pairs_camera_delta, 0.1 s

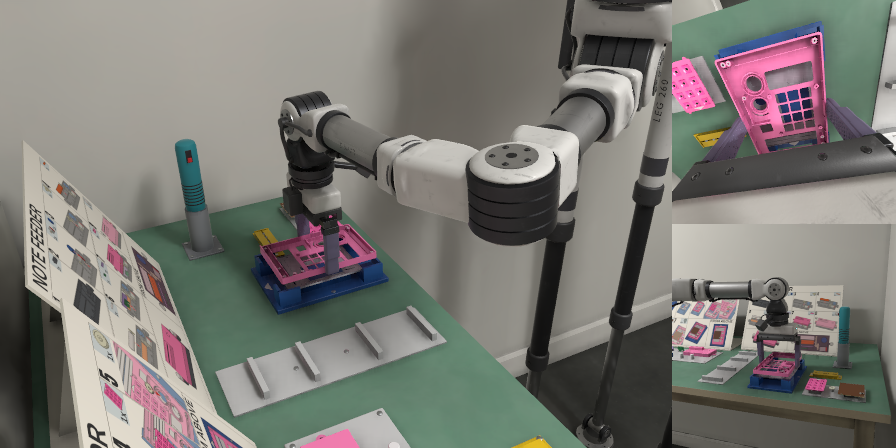R -31 40 1019, 5 87 48, 41 42 -81, 107. Base. Camera 581, -5 -87 -48

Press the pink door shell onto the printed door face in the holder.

position x=-1 y=+0 z=+0 rotation rx=-0.1 ry=+0.1 rz=+0.0 grip=-9 | base forward=+0 left=+0 turn_left=+0.0
